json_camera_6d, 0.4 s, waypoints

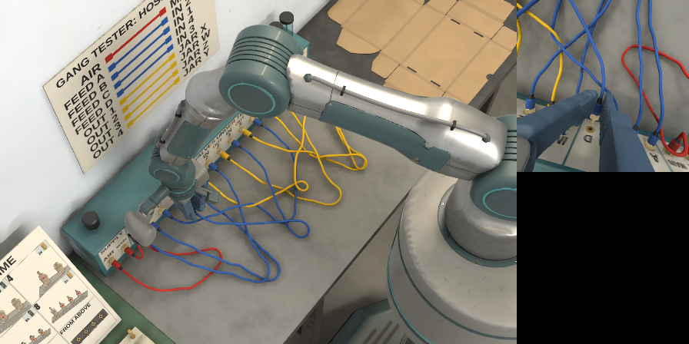R -147 88 1615, 7 46 88, -64 70 -31, 10. Camera 1502, -3 -50 -87
{"arm": {"position": [-0.147, 0.088, 1.615], "rotation": [0.766, 0.542, -0.347, -0.639, 0.702, -0.314], "gripper": 0.010}}

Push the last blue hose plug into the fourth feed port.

{"arm": {"position": [-0.160, 0.087, 1.631], "rotation": [0.764, 0.545, -0.344, -0.641, 0.697, -0.320], "gripper": 0.000}}
